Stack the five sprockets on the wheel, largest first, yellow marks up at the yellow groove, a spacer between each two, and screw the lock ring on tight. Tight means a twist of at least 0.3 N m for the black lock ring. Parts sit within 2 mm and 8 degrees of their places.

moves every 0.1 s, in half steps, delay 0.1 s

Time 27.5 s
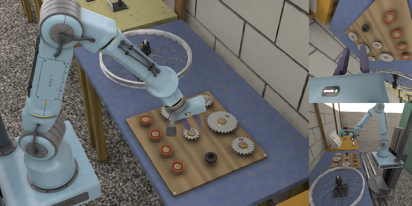C543 R526728473546589499411546501027e443625462

R514536539501478490500
R512536539503480490500
R513532537502480492500
R511530534502480492500
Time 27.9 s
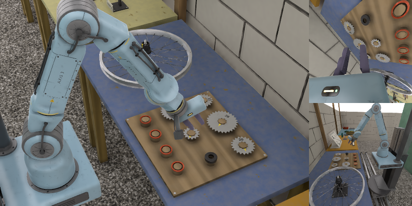C543 R529737483552585510417553486027e453629471

R513536537501478490500
R516546548504472486500
R520554557506466485500
R523558560506466485500
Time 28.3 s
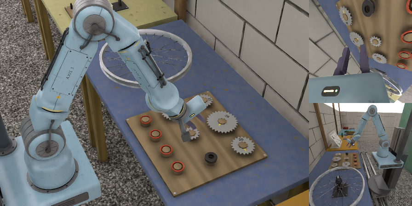C543 R532745492556580521425560473027e459633480

R523560560506466485500
R522558556508468488500
R520554549507474489500
R518548542506482491500
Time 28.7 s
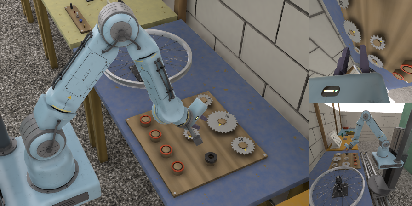C543 R537758504556573538439568459027e473644489

R513538535504490495500
R509524519502496499500
R506512510
R503504503500500500500
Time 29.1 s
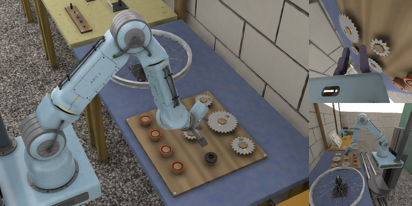C543 R540765510556571544445571456027e482653494

hold
hold
hold
R505506504
R510514509
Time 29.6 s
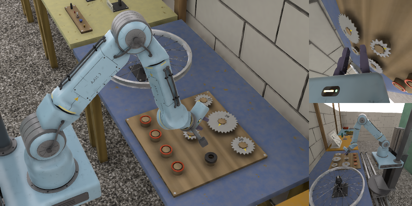C543 R540765511556571544445571456027e482653494

R520526518
R529532524
R531538529
R531540529
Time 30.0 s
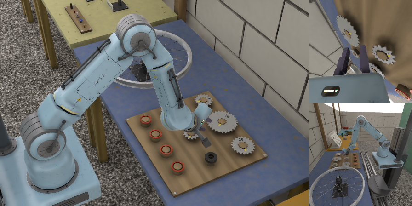C543 R545771515555571544445571456027e486660498

R529534524
R526526519
R517516513
R508510508
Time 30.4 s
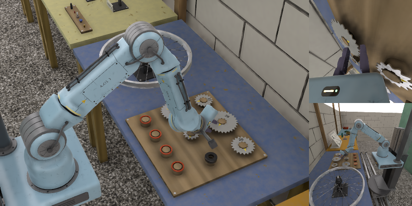C543 R550777520555571544445571456027e490666501

hold
hold
hold
R500500500500500500473
R502500501
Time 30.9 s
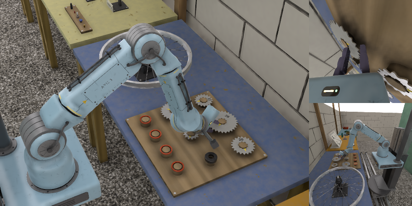C543 R551779521556571544445571456027e490668501

hold
R500500500
hold
hold
